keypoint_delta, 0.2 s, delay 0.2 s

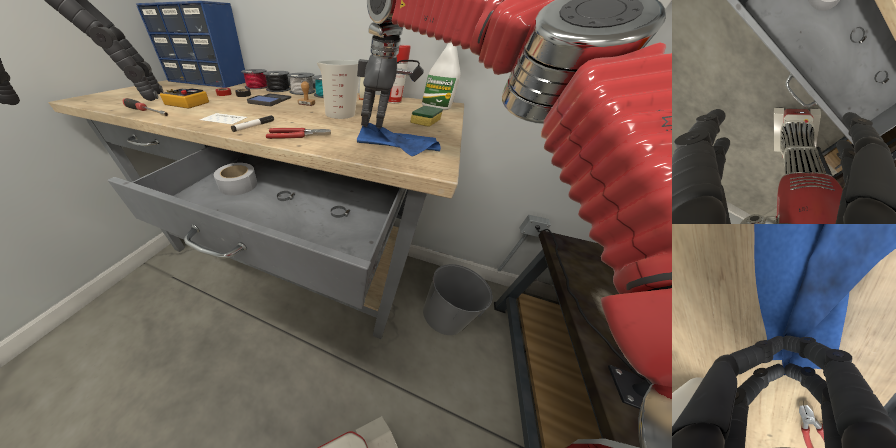R 98 196 632, -3 99 16, -26 15 -95, 0, tips 18 -5 143, 18 4 143, -18 7 144, -18 -7 143. L -306 59 306, 0 100 0, 93 0 36, 126, tips 18 74 147, 18 -74 147, -18 -74 147, -18 74 147. Camera 1131, 0 66 75, 100 0 0

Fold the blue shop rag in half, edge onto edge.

R503511509500499502500500503t500498500i500498499m500495498r500504498 L500500500
